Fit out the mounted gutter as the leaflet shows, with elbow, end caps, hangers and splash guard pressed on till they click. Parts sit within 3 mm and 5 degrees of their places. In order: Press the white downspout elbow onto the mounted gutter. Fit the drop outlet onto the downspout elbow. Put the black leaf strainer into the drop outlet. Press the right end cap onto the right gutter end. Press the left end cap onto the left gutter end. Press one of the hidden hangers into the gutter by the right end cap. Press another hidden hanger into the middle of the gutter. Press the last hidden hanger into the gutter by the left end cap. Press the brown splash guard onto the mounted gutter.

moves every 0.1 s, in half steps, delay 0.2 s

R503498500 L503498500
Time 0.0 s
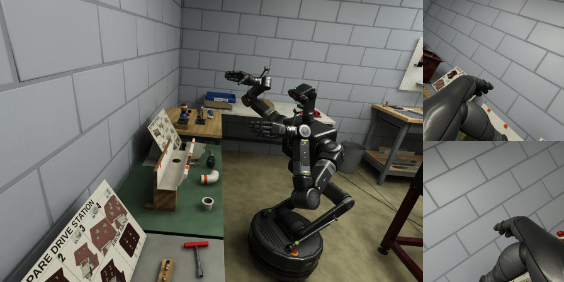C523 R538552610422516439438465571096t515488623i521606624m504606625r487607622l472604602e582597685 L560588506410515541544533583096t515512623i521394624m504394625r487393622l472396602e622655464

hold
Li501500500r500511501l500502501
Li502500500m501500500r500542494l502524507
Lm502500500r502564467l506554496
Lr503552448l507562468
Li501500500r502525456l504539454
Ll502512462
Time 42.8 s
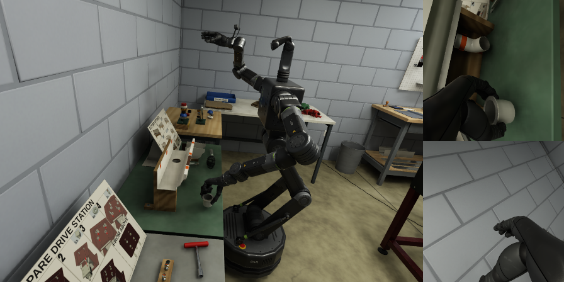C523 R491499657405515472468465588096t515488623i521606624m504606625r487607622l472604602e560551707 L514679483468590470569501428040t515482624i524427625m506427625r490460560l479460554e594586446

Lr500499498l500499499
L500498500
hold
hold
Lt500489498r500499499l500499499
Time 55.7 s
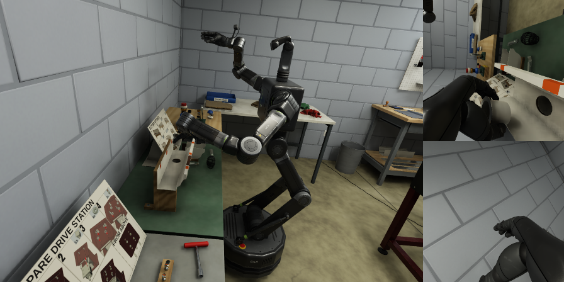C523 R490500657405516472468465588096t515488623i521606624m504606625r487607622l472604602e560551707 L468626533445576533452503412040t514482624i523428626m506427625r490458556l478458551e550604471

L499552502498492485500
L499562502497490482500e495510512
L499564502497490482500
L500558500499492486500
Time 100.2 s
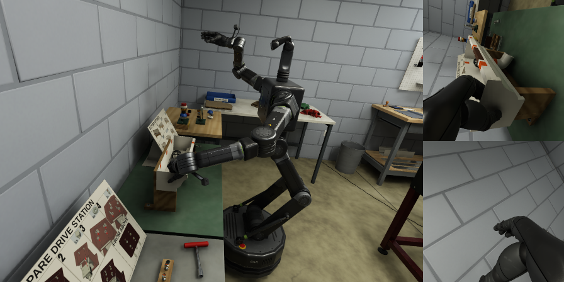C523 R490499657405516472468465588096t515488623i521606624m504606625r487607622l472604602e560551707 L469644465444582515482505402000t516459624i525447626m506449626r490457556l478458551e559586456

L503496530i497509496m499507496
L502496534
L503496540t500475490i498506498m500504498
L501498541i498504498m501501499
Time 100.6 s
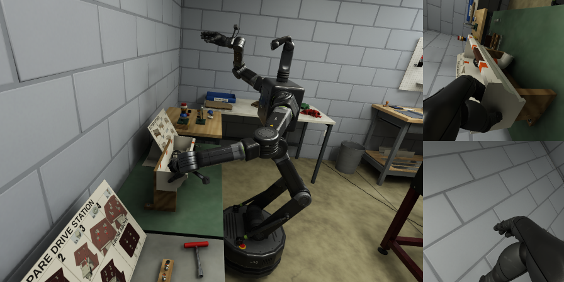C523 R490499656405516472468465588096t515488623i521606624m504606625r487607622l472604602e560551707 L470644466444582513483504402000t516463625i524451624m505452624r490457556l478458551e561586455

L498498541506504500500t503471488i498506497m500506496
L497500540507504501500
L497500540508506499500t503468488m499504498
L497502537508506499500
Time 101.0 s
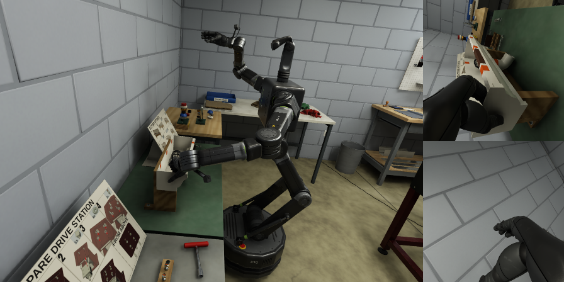C523 R491499656405515472468465588096t515488623i521606624m504606625r487607622l472604602e560551707 L470644468443581513484505401000t515470626i522456622m506457621r490457556l478458551e563585454

hold
hold
L495502530503506500500
L494502524
L494502516501506498500
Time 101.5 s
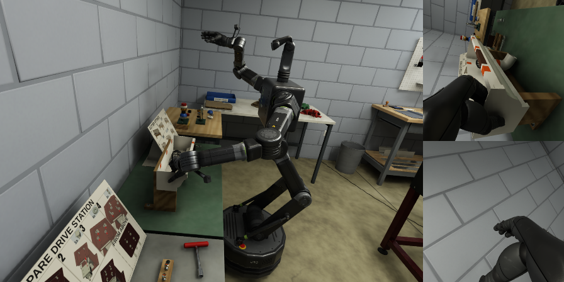C523 R491499656405515472468465588096t515488623i521606624m504606625r487607622l472604602e561551707 L470644468443581515484507401000t516472627i521458621m505459620r490457556l478458551e563586454

L493502508
L493502499500504500500
L494502495i499503499
L495502493499502502500t501471489i498506497m501505497
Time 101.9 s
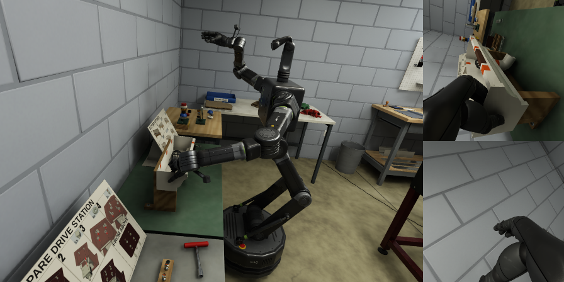C523 R491499657405515472468465588096t515488623i521606624m504606625r487607622l472604602e561551708 L470644468444581515483506402000t516469626i522456622m505457621r490457556l478458551e561586455

L494502495t500474490i497508496m501507496
Lt500476491i497510495m500509495
hold
hold
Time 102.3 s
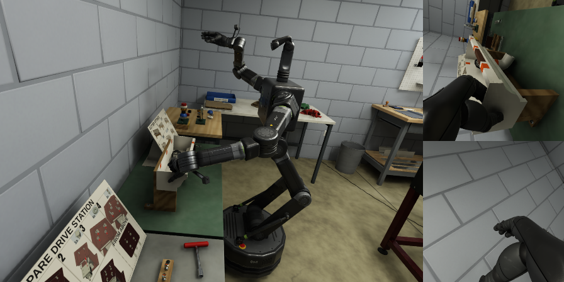C523 R491499657405515472468465588096t515488623i521606624m504606625r487607622l472604602e560551707 L470643466444581515482505402000t517464625i523452624m506453623r490457556l478458551e560586455

hold
Lt500482493i496508496m501508495
Lt500494499i498503499m501503499
Lt500501500i500499500m500499500
Lt500501500i501499500
Lt500502500i501499500m499499500
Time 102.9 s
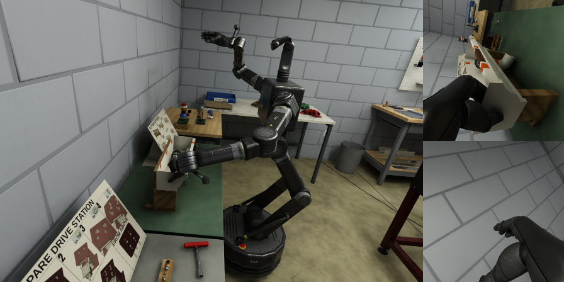C523 R491499657405515472468465588096t515488623i521606624m504606625r487607622l472604602e560551707 L470644466444581515482505402000t517464625i523452624m505453623r490457556l478458551e560587455

Lt500503500i501499500m499498500
Lt499505500i501494500m499493500r500501501l500501501
L501500498t498508499i501485500m499485501r500501502
Lt498505499i500483500m501485501r500502506l501502505
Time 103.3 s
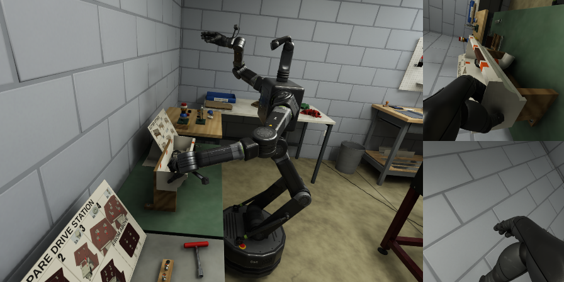C523 R490500657405516472468465588096t515488623i521606624m504606625r487607622l472604602e560551707 L469644466443581515482505402002t518466626i525449625m504450624r490457556l478458551e560587456

Li499490500m502490501r500501504l501501503
Lt499500500i498498501r500503504l501501506
Lt499499500m502500501r500502503l500501504
Lr500501503l500501504
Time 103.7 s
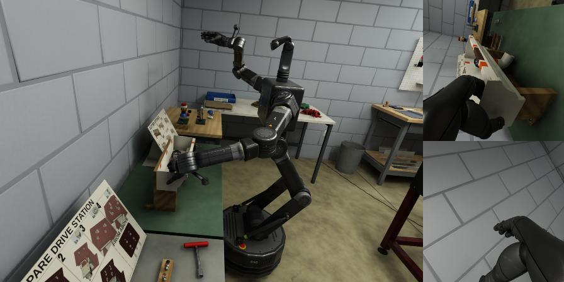C523 R490499657405516472468465588096t515488623i521606624m504606625r487607622l472604602e560551707 L469644466443581515482505402024t516473625i525433625m504435625r490459560l479460555e560587456

Lr500500502l500500502
Le500514503
Lr500499502e502528507
Le501530508
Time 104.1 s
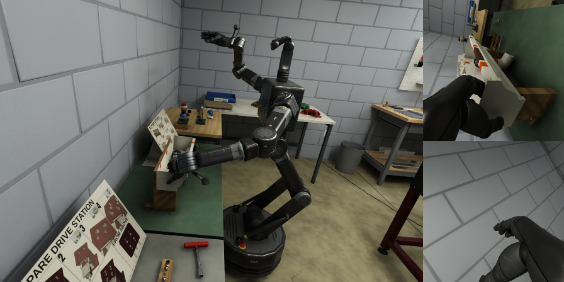C523 R490499657405516472468465588096t515488623i521606624m504606625r487607622l472604602e560551707 L469644466443581515482505402022t515472625i524435626m506435626r490461564l478461559e560587456

Le499528510
Le499528510
Le498528511
Le497528513
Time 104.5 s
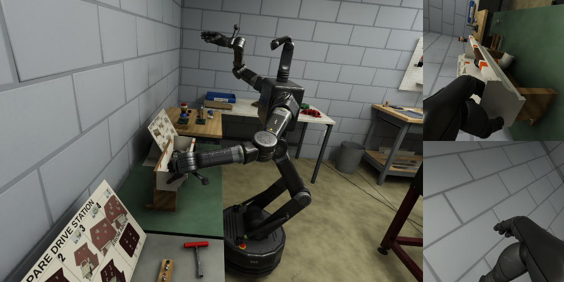C523 R490499657405516472468465588096t515488623i521606624m504606625r487607622l472604602e560551707 L469644466443581515482505402022t515472625i524435626m506435626r490460566l478461559e560592457

Le495528514
Le494528516
Le493528517
Le490528520
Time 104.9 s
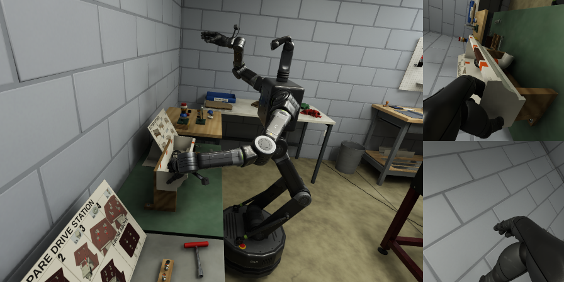C523 R490500657405516472468465588096t515488623i521606624m504606625r487607622l472604602e560551707 L469644466443581515482505402022t515472625i524435626m506435626r490460566l478461559e560598460

L500496500498500499500e490522520
L500492500e492510512
L500482500
L500468500
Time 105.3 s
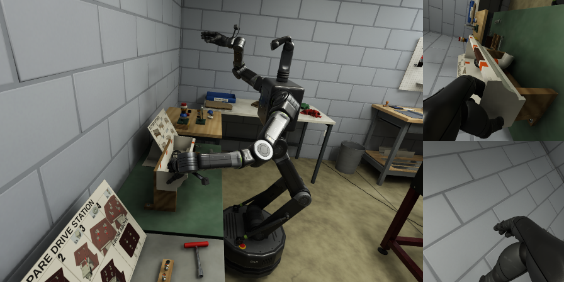C523 R490499657405516472468465588096t515488623i521606624m504606625r487607622l472604602e560551707 L469644466444581515482505402022t515472625i524435626m506435626r490460566l478461559e558604464

L501454498
L501438498
L500424500
L499420504500498494500
